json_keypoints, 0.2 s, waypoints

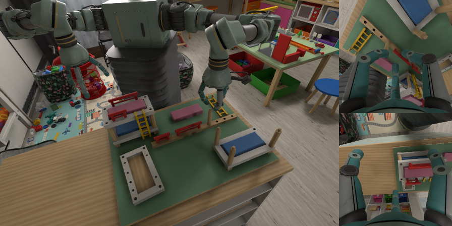R 447 -63 268, 0 0 -100, 0 100 0, 142, tips 0 -82 147, 71 41 147, -71 41 147. L 406 417 187, 1 0 -100, 94 34 1, 34, tips 0 25 147, 22 -13 146, -22 -13 147. Base. Camera 900 417 611, -68 -25 -69, -25 96 -10
{"right": {"points": [447.3, -62.9, 387.8, 446.8, -144.0, 267.8, 447.2, 18.1, 267.8], "thumb": [0.0, -81.8, 146.7], "index": [70.7, 40.8, 146.7], "middle": [-70.7, 40.8, 146.7]}, "left": {"points": [404.8, 416.2, 306.5, 431.4, 425.9, 186.8, 380.1, 407.6, 186.3], "thumb": [0.0, 25.1, 146.7], "index": [21.7, -13.0, 146.2], "middle": [-21.9, -12.8, 146.7]}, "base": [0.0, 0.0, 0.000]}

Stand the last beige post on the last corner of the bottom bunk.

{"right": {"points": [448.1, -63.2, 387.2, 447.8, -144.1, 267.1, 448.1, 18.0, 267.3]}, "left": {"points": [367.2, 406.6, 256.5, 392.8, 415.9, 136.5, 341.3, 397.5, 136.6], "index": [21.7, -13.1, 146.1], "middle": [-22.3, -12.9, 146.8]}, "base": [-0.1, 0.0, 0.000]}
